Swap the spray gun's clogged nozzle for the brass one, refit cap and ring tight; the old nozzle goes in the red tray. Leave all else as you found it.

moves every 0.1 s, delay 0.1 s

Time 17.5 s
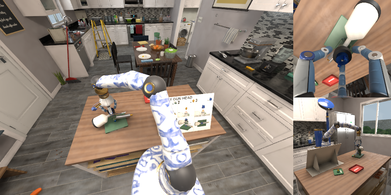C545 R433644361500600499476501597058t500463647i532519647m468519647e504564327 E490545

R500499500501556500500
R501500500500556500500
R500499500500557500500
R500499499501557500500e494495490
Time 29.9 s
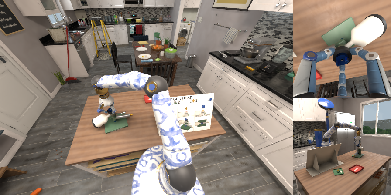C545 R433644362500600500411500546041t500471646i524515646m475515646e508567332 E490545

R500499499499443500500
R500499499500443500500e505512511
R501499499500443499500
R501499499500443499500
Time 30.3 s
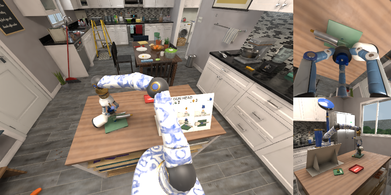C545 R433644361500600500407500463041t500471646i524515646m475515646e510572336 E490545

R500499499500443500500e504512509
R501499499500443500500
R501499499500444500500
R500499499500444499500e502513508
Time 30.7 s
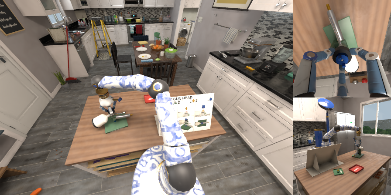C545 R433644361500600500468500405041t500471646i524515646m475514646e512577339 E490545

R500499499500443499500
R500499500500443500500
R501499500500443500500e502512506
R500499499500443500500
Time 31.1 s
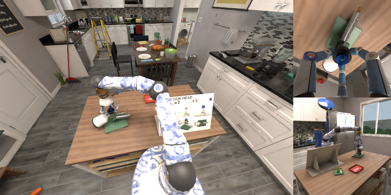C545 R433644362500600500551500414041t500471646i525515646m475514646e512583343 E490545

R500499499500456500500i470479481
R500499499500479500500
hold
hold
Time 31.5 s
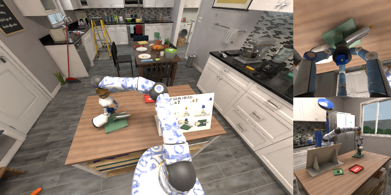C545 R433643361500600500580500440042t500471646i525514646m476515646e512584343 E490545

Rt500520492i476483487m524486487
Rt500507498i491494497m509495497
Rt500499500i500501500m499500500
R500499500500502500500t500499500i501501500
R500500500500512500500t500499500i501501500m499501500e499501501
R500500500500525500500t500498500i501501500m498501500
R501500500500537500500t500495500i504503500m495502500
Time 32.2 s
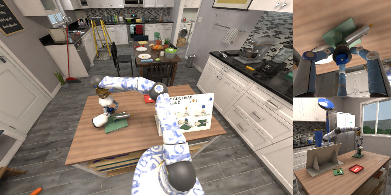C545 R433644361500600500572500431047t500468646i528516647m474516646e512584343 E490545

R501499500500545500500t500494500i504503500m494503500
R500499500500549500500t500496500m496502500e499491495
R500499500500549500500t500499500
R500500500500549501500
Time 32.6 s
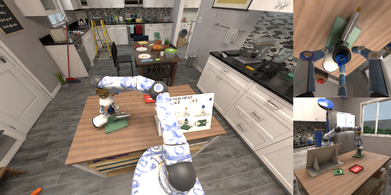C545 R433644361500600500512500401058t500462646i532519647m468519646e512580341 E490545

R501500500500550500500e499491494
R501500500500550500500
R500499500500549500500
R500499500500549500500e497490493
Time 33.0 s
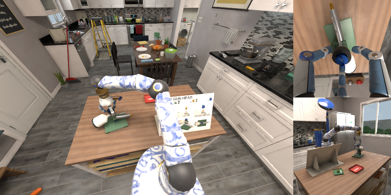C545 R433644361500600500441500419058t500463646i532519647m468519646e511575338 E490545

R500500500500546500500
R500500500500528500500
R500499500500510500500
hold
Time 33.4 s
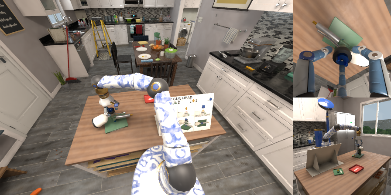C545 R433644361500600500408500460058t500463646i532519647m468519646e510572336 E490545

hold
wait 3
Rt500505500i496497500m504497500
hold
Rt500505500i496497500
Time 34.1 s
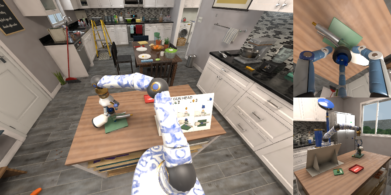C545 R433643361500600500408500460056t500464646i531518647m469518646e510572336 E490545

Rt500505500i495497500m504498500
Rt500505500i495498500m504498500
Rt500499500i495498500m500501500
Rt500505498i493496497m507496497
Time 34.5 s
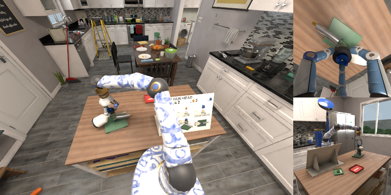C545 R433643361500600500408500460044t500470646i525515647m473515646e510572336 E490545

Rt500516494i481489491m520488491
Rt500525489i470483482m531482483
Rt500527487i468482480m532481481
R500499500500493500500t500526488
R500499500500481500500e503505504
R500499500500469500500i469481481
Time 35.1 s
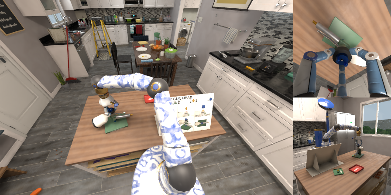C545 R433644361500600500414500449042t500472646i524514646m474515646e510573337 E490545

R501498501500458500500
R500498501500452500500e504511508
R500498501500451500500
R500497501500451500500
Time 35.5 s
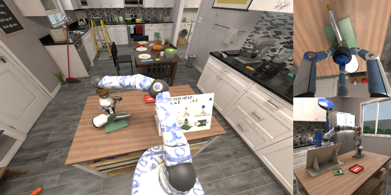C545 R433644362500600500465500406042t500472646i525514646m474515646e512578340 E490545

R500497501500451500500e501511506
R500497501500451500500
R500497501500450500500
R499498500500450499500e499510505
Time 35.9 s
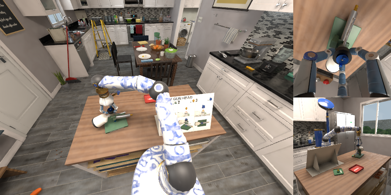C545 R433643362500600500539500408042t500472646i525514646m474515646e512581342 E490545

R499500500500451499500
R500500500500462500500
R500499500500482500500
R500499500500495500500
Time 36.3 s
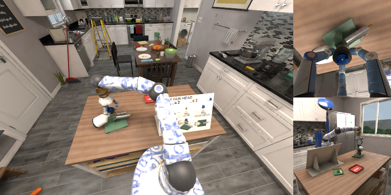C545 R433643362500600500580500440042t500472646i525514646m474515646e512585344 E490545

R500500500
hold
hold
R500499500
R500497500
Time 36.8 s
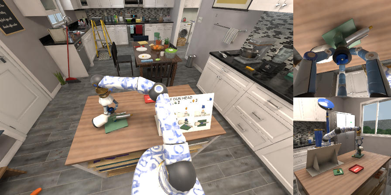C545 R433643362500600500581500441042t500472646i525514646m474515646e512585344 E490545

R500494500
R500490500
R501485499
R501483499e499496498
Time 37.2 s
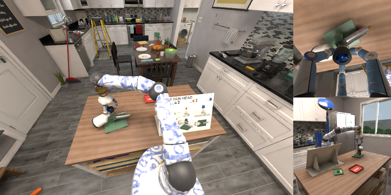C545 R433638362500600500581500441042t500472646i525514646m474515646e512583343 E490545

R501484500
R500487501
R500491500
R500495500
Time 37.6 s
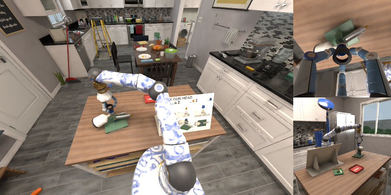C545 R433633362500600500581500441042t500472646i525514646m474515646e511581342 E490545

R500498500
hold
hold
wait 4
R504498497503502503500
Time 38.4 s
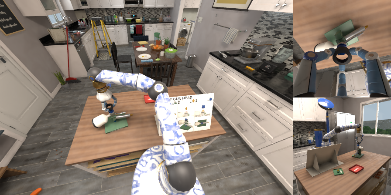C545 R433633362500600500581500441042t500472646i525514646m474515646e511581342 E490545

R510497493506505506500
R519496486509508511500
R526496481512511515500e561478491
R534497475514514519500e570477483
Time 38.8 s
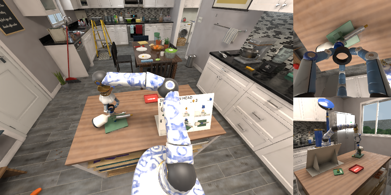C545 R440631357486598515572520433042t500472646i525514646m474515646e530573339 E490545

R537501472513516521500
R536511472507516517500
R533522474500517512500
R530533477493518506500
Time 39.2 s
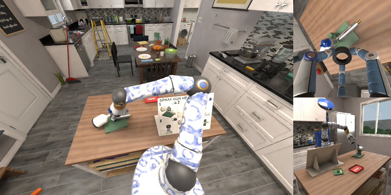C545 R454636346469589534545545423042t500472646i525514646m474515646e554566329 E490545

R528541479488519501500e510505500
R524546483485519497500
R519549486483519493500
R515550489482520490500
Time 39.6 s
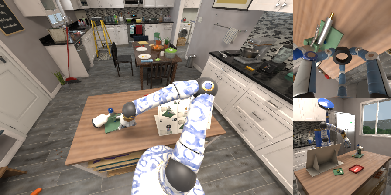C545 R464653338477594525524530408042t500472646i525514646m474515646e556567329 E490545

R511550492482519489500e475523525
R508547494485515489500e476528525
R506542496489511491500e478525520
R503532498494507494500e484519514
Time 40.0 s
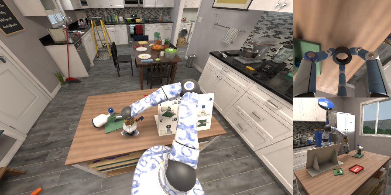C545 R470677334498600503499503400042t500472646i525514646m474515646e544579341 E490545

R501523499
R501516499499501499500
R500510500500500500500
R500505500
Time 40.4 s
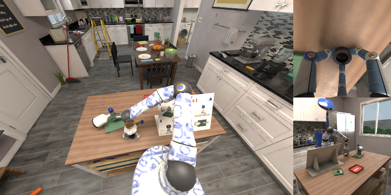C545 R470685334500600500497500400042t500472646i525514646m474515646e541583344 E490545

R500502500
hold
R500502500
hold
Rm530480482
Rt500519492i475486487m524484488
R500501500t500507498i491495497m509494497
R500500500t500499500i500500501m500501500
Rt500499500i501501500m499501500
Rt500499500i501501500m499501500
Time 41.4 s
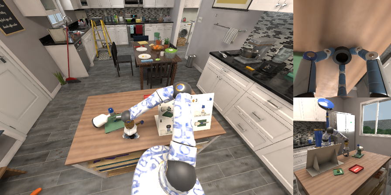C545 R470685334500600501497501400045t500470646i526515647m473516646e541583344 E490545

R500499500t500498500i502501500m499501500
R500496500t500495500i506503500m496503500
R500492500t500493500i506504500m494503500
R500488500t500495500m496502500
R499483501501500502500i502501500
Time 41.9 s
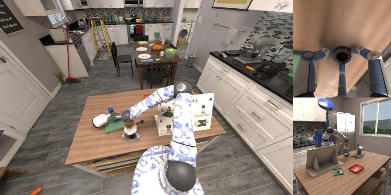C545 R470683334500600501497501400057t500463646i532518647m468519646e542581343 E490545

R498477502503500503500
R497468502507500507500e516480485
R494459503511500510500e522475479
R492452506513500513500e524472473
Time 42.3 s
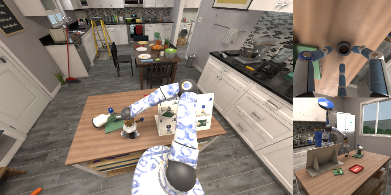C545 R469671335492599509496508400060t500462646i533519647m467519646e548572336 E490545

R488448508514500514500e524473471
R484447511513500512500e519480476
R481448514510500510500e512487483
R478449517508500508500e505491489
